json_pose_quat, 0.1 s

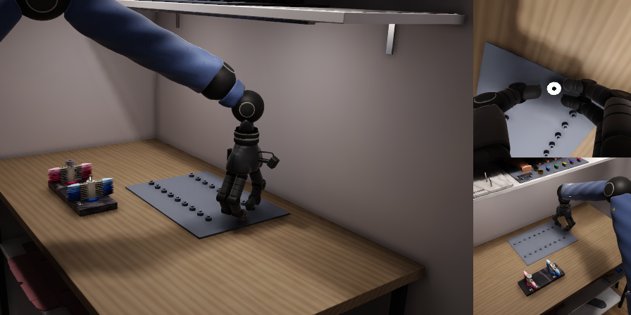R 581 -990 30, 0 0 -100, -96 29 0, 32, tips 0 -28 159, 15 27 159, -15 26 160. Base. Camera -592 -1293 534, 92 26 -29, 28 -96 3
{"arm": {"position": [0.581, -0.990, 0.030], "rotation": [0.001, 0.595, -0.804, 0.001], "gripper": 0.032, "thumb": [0.000, -0.028, 0.159], "index": [0.015, 0.027, 0.159], "middle": [-0.015, 0.026, 0.160]}, "base": [0.000, 0.000, 0.000]}

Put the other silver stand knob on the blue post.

{"arm": {"position": [0.581, -0.989, 0.025], "rotation": [0.001, 0.594, -0.804, 0.001], "thumb": [0.000, -0.029, 0.158], "index": [0.015, 0.026, 0.159]}}
